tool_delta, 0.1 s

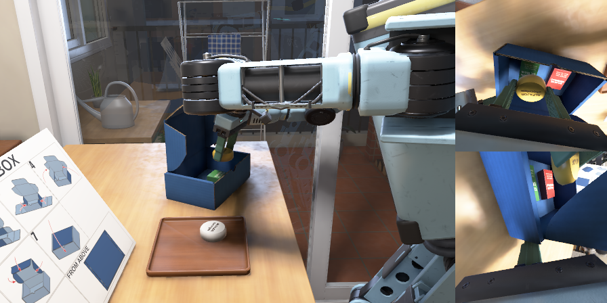R -89 455 1106, -35 64 -68, -28 -77 -58, 0. L -16 398 1000, -24 97 11, -45 -1 -89, 57. Base. Camera 496, -1 37 93, 100 1 0

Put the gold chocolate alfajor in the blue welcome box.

R500500500500500500500 L500492530500500500497 B500500500
